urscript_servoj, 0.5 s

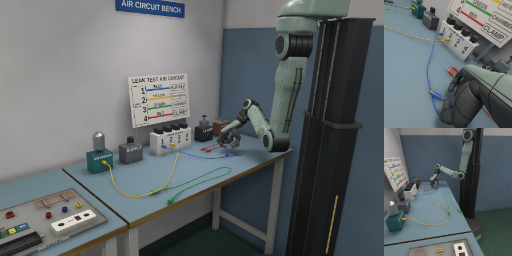R joints 87 2 109 28 -98 -46, 203 -387 858, -4 19 -98, 85 -51 -13, 12, tips 22 34 129, 24 79 130, 8 52 90, -13 48 80. Torso joints 702. Base. Camera 616 1113 1413, -13 -95 -28, -99 12 3
servoj([1.5257, 0.0348, 1.8963, 0.4966, -1.7123, -0.8044])
rq_move(228)
set_thumb([0.022, 0.034, 0.129])
set_index([0.024, 0.079, 0.130])
set_middle([0.008, 0.052, 0.090])
set_ring([-0.013, 0.048, 0.080])
set_torso([0.702])
set_base([0.000, 0.000, 0.0000])

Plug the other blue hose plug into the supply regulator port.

servoj([1.5441, -0.0334, 1.8834, 0.5749, -1.5937, -0.8742])
rq_move(227)
set_thumb([0.021, 0.034, 0.128])
set_index([0.023, 0.079, 0.130])
set_ring([-0.013, 0.049, 0.079])
